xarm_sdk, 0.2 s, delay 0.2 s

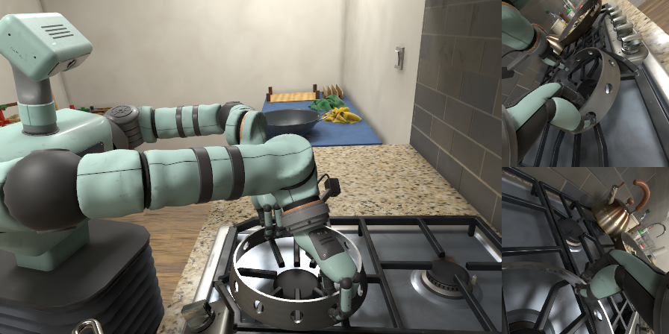R 687 -172 190, 1 0 -100, 65 -76 0, 0, tips 11 31 105, 16 44 106, 3 43 104. L 551 -8 188, 0 0 -100, -64 77 0, 1, tips 13 -35 104, 19 -48 105, 3 -49 105. Base. Camera 699 -532 547, -29 88 -38, 96 28 -7
right.set_servo_cartesian([686.8, -171.8, 190.4, 179.8, -0.4, 40.4])
right.set_gripper_position(0)
right.move_thumb(11.4, 30.7, 104.6)
right.move_index(15.8, 43.6, 105.7)
right.move_middle(3.0, 42.8, 103.5)
left.set_servo_cartesian([550.8, -7.9, 187.8, -179.9, 0.1, -140.0])
left.set_gripper_position(11)
left.move_thumb(13.2, -34.7, 103.6)
left.move_index(18.8, -47.8, 105.1)
left.move_middle(3.1, -48.9, 105.1)
base.move(0.0, 0.0, 0.0)

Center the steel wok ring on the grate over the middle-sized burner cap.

right.set_servo_cartesian([686.8, -171.5, 189.9, 180.0, -0.3, 40.4])
right.set_gripper_position(106)
right.move_thumb(11.2, 24.2, 103.7)
right.move_index(14.2, 50.3, 105.7)
right.move_middle(3.0, 49.5, 103.7)
left.set_servo_cartesian([550.7, -7.8, 187.2, -179.9, 0.1, -140.0])
left.set_gripper_position(129)
left.move_thumb(13.0, -26.3, 103.8)
left.move_index(18.7, -54.7, 105.1)
left.move_middle(3.1, -54.8, 105.1)
base.move(-0.1, 0.0, 0.0)
